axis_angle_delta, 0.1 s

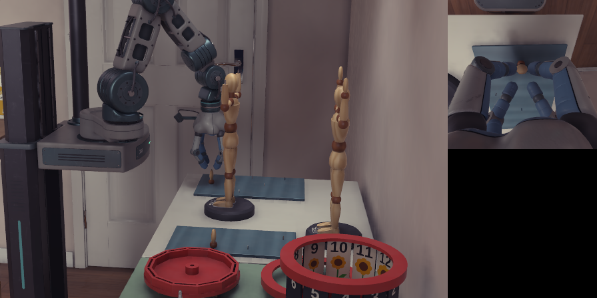R 377 37 79, 2 6 -100, 71 70 5, 32, tips 0 -25 157, 26 0 158, 0 25 158, -25 0 158. Base. Camera 620 -1902 631, -10 96 -25, 99 11 1

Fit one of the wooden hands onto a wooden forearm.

position: 0.0 0.0 -0.2; rotation: 0.93 0.10 -0.36 0.1; gripper: 3.2; index: 0.0 0.0 0.0; middle: 0.0 0.0 0.0; ring: 0.0 0.0 0.0
base: 0.0 0.0 0.0
